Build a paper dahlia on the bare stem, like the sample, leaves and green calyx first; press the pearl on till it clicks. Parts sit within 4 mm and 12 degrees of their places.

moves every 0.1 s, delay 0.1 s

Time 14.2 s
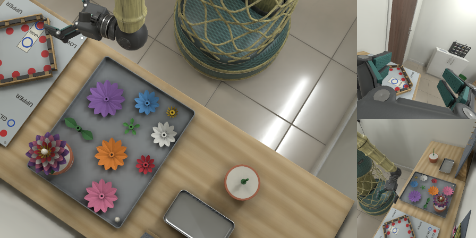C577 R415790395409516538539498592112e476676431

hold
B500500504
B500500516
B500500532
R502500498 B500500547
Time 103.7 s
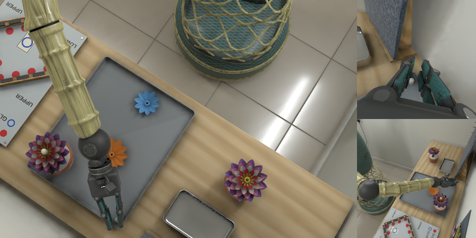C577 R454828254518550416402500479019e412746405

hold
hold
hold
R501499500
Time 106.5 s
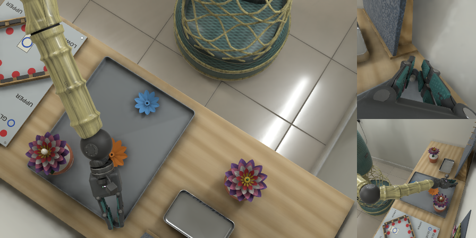C577 R454833254518550415402500480019e410752406

R500503499
R501503500
hold
hold
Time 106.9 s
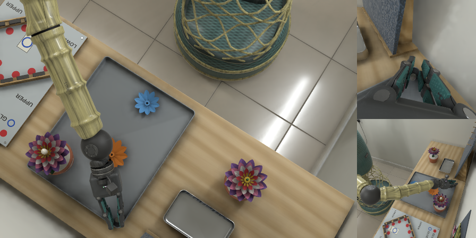C577 R454835254518550415402500480019e410754406

R500500500
R501500500500500500481
hold
hold
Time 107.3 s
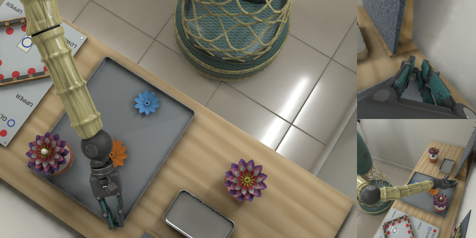C577 R454835254518550415402500480014e410754406

R500500500
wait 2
R502492499
R504483497
R508474496
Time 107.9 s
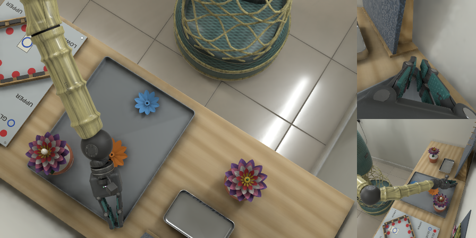C577 R454833254518550415402500480013e411751405

R511469496
R514470497
R516472499
R518474501500501500500
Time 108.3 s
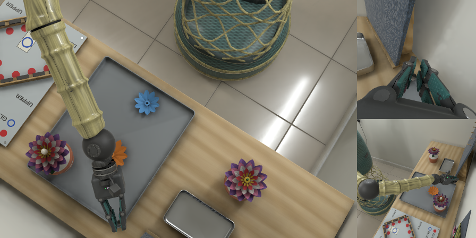C577 R459821252518550415402500480013e415740404

R520475503500502500500
R523478505500502500500
R526480507e502491501
R529482509500501500500
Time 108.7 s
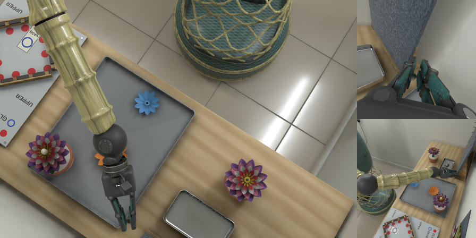C577 R468811254516550415402500482013e416734404

R531483511500502500500
R534485513500502500500
R537487515500502500500
R543488518500502500500
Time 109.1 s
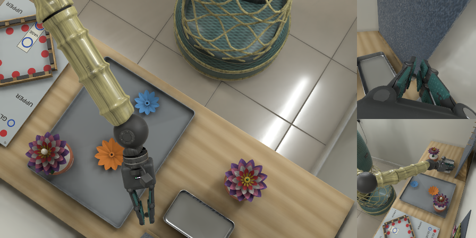C577 R481804259513550414401500485013e417731404

R547488520500503500500e508496494
R549487521500503500500e510496492
R550487522500503500500e513492491
R550486522500503500500e517489489
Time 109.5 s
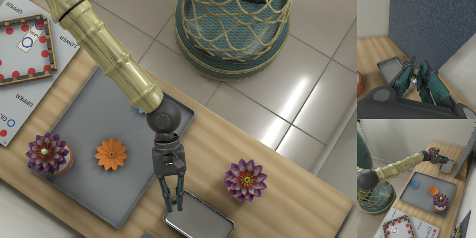C577 R501798267509550414401500489013e422729401

R550486521e520489487
R549487521500502500500e523488486
R549488521500503500500e525488485
R549489521500503500500e527489484
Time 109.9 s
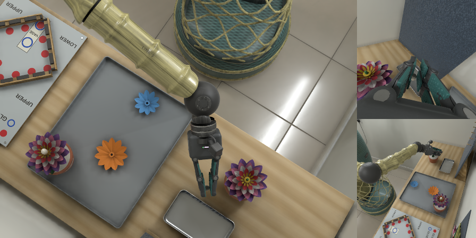C577 R522793276506550413400500493013e431724395

R548490520500503500500e528489484
R541494518e526491486
R533499515501501500500e522496488
R521504510e514501491
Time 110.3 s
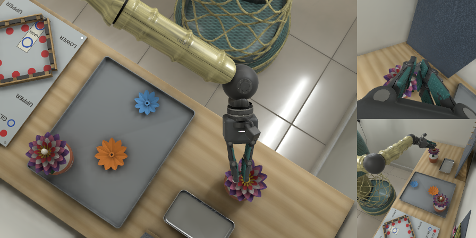C577 R541789284503550413400499496013e442720389

R511507505500501499500e507504494
R504505501
R501502500500500500500
R500500500
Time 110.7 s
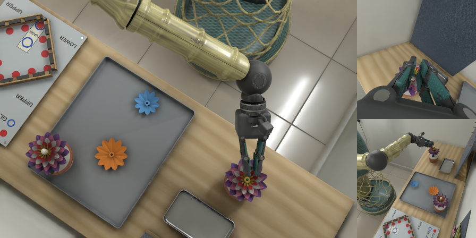C577 R545791286502550413400500497013e444721387

hold
hold
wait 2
R499500500
hold
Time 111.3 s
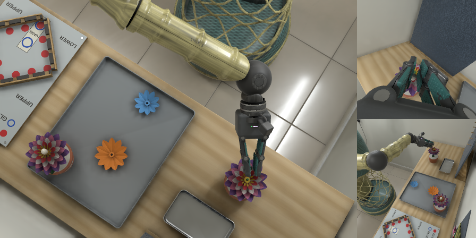C577 R545791286502550414400500497013e444721387

hold
hold
R500500497
R500500493
R499500488
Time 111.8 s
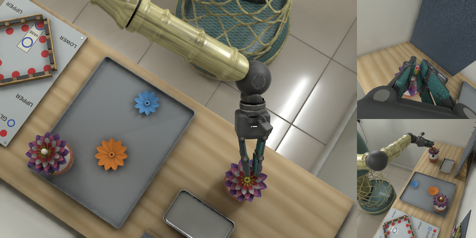C577 R545792285502550414400500497013e444721387

R499500486
R499501488
R499503493e500507497
R500504497
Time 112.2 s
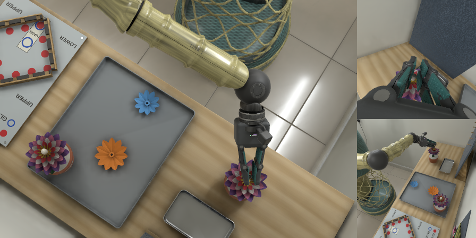C577 R544792280502550414400500497013e445722386

R500505499
R500505500
R501504500
hold
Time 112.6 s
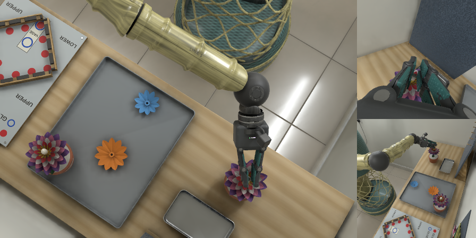C577 R544794280502550414400500497013e445724385

R500501500
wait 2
R500500500
R500502500
R500504500
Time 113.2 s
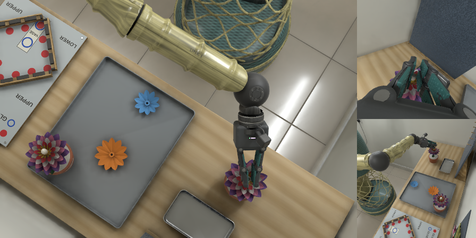C577 R545795280503550414400500497013e445724385

R500504500
R500504500
R500505499
R500507499
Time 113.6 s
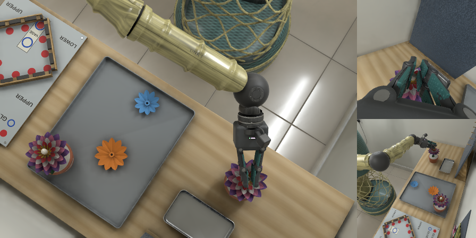C577 R545796280503550413400500497013e446725385

R500508499
R500510499
R500511499
hold
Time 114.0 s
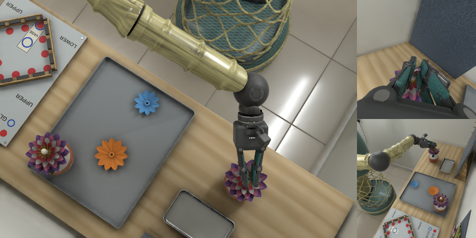C577 R545796280503549413400500497013e446725385

R500511498
hold
hold
R499508499
R500506499e499504499
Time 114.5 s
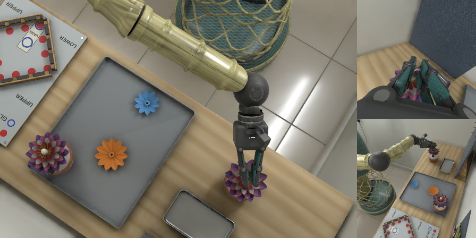C577 R545796280503549413400500497013e446725385

R500503499
R500501500
R500499500
R500498500
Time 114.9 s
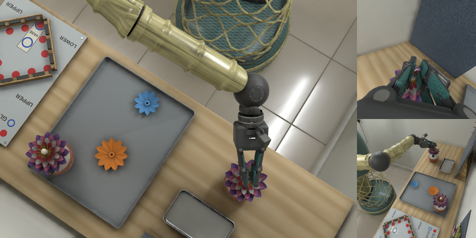C577 R545796280502550413400500497013e446725385

hold
R500498501
hold
hold
R500499501
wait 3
R500499500500500500515
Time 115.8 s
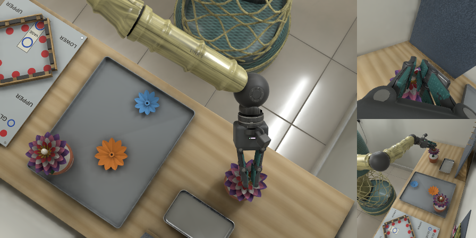C577 R545796280502550414400500497013e446724385

hold
hold
hold
hold
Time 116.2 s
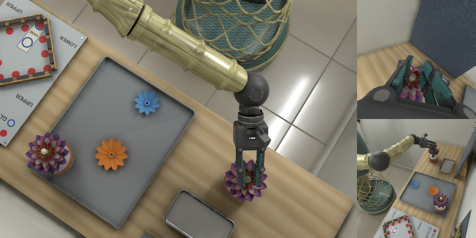C577 R544795280502550414400500497028e446724385

R501496502
R501490504
R500485508
R500483511e495490507
R500484514
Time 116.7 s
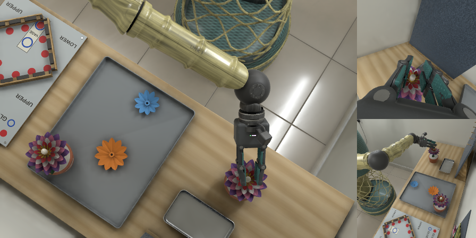C577 R545791282502550413400500497028e445720387

R499486516500500500540
R499487521500500500540
R500486526500500500539e491488512
R499483534e489487515
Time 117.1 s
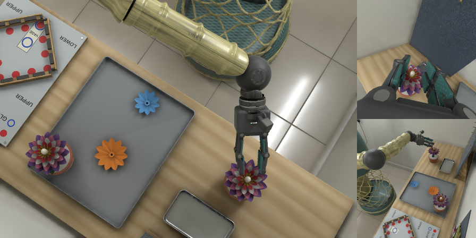C577 R544785290503550413400500497064e442715392

R498482540e488484517
R499481539e490482517
R500483535e492485515
R500488525
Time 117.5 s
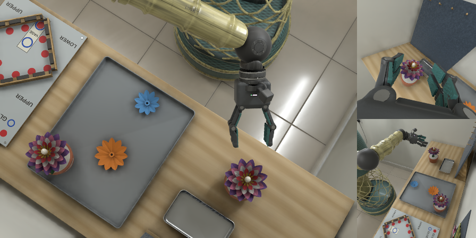C577 R544777306503550413400500497070e437708399

R499492516
R500496508
hold
hold
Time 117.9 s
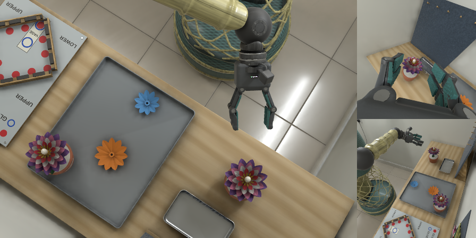C577 R544774312503550413400500497070e436706401

hold
hold
hold
hold
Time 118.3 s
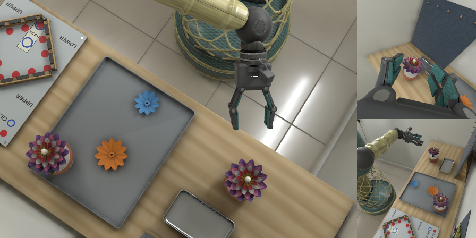C577 R544774312503550413400500497070e436706401

hold
hold
hold
hold
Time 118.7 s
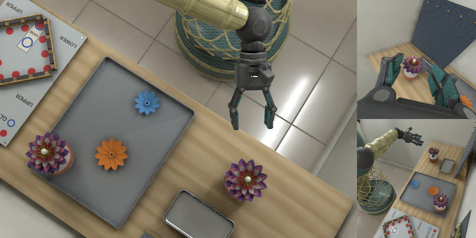C577 R544774312503550413400500497070e436706401

done
